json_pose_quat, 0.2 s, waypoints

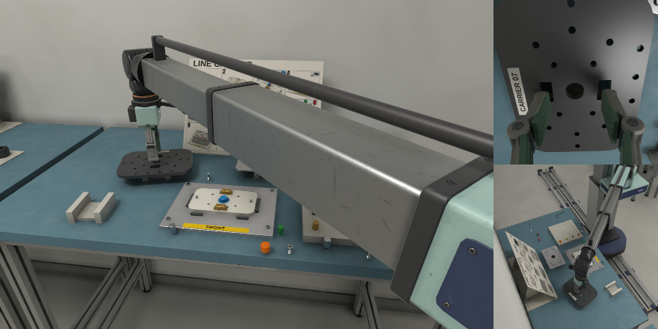R 737 -752 919, 0 0 -100, -28 96 0, 51. Base. Camera 385 -22 1279, 12 -88 -46, -99 -14 0
{"arm": {"position": [0.737, -0.752, 0.919], "rotation": [0.001, 0.143, -0.990, 0.001], "gripper": 0.051}, "base": [0.000, 0.000, 0.000]}

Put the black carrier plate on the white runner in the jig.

{"arm": {"position": [0.736, -0.754, 0.908]}}
